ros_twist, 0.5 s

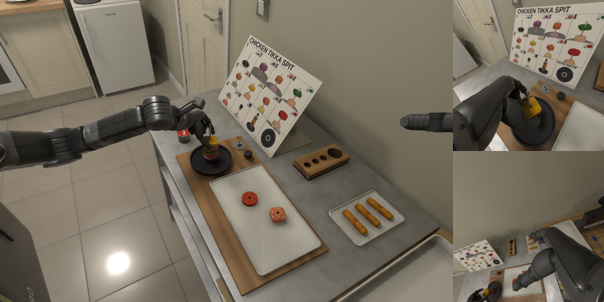R 505 -258 503, 28 77 -57, 81 -51 -29, 96, tips 15 -12 123, 21 106 124, 4 106 125, -13 107 122, -28 104 102. L 548 247 118, 35 -35 -87, -71 -71 0, 37, tips 15 -11 124, 15 -82 126, 7 -43 73, -10 -40 64, -21 -39 59. Camera 189 -271 675, 45 55 -70, 78 -62 2

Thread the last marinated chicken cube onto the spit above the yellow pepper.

right_twist: {linear: {x: 0.000, y: -0.001, z: 0.000}, angular: {x: 0.00, y: 0.00, z: 0.00}}
right_gripper: {position: 0.096}
right_thumb: {thumb_x: 0.000, thumb_y: 0.000, thumb_z: 0.000}
right_index: {index_x: 0.000, index_y: 0.000, index_z: 0.000}
right_middle: {middle_x: 0.000, middle_y: 0.000, middle_z: 0.000}
right_ring: {ring_x: 0.000, ring_y: 0.000, ring_z: 0.000}
right_little: {little_x: 0.000, little_y: 0.000, little_z: 0.000}
left_twist: {linear: {x: -0.036, y: 0.021, z: 0.025}, angular: {x: -0.02, y: -0.01, z: 0.01}}
left_gripper: {position: 0.037}
left_thumb: {thumb_x: 0.000, thumb_y: 0.000, thumb_z: 0.000}
left_index: {index_x: 0.000, index_y: 0.000, index_z: 0.000}
left_middle: {middle_x: 0.000, middle_y: 0.000, middle_z: 0.000}
left_ring: {ring_x: 0.000, ring_y: 0.000, ring_z: 0.000}
left_little: {little_x: 0.000, little_y: 0.000, little_z: 0.000}
